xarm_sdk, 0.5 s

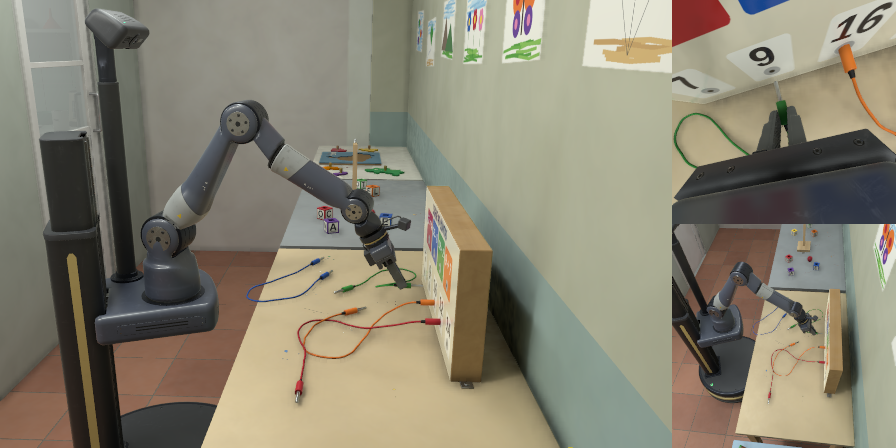R 599 -279 59, 47 -18 -86, -34 -94 1, 12. Base. Camera 22 -1516 612, 30 91 -29, 95 -31 1
arm.set_servo_cartesian([598.8, -279.0, 59.2, 179.7, -30.3, -19.8])
arm.set_gripper_position(95)
base.move(0.0, 0.0, 0.0)

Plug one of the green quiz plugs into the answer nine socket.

arm.set_servo_cartesian([615.7, -284.8, 59.2, 180.2, -30.4, -19.6])
arm.set_gripper_position(3)
base.move(0.0, 0.1, 0.0)
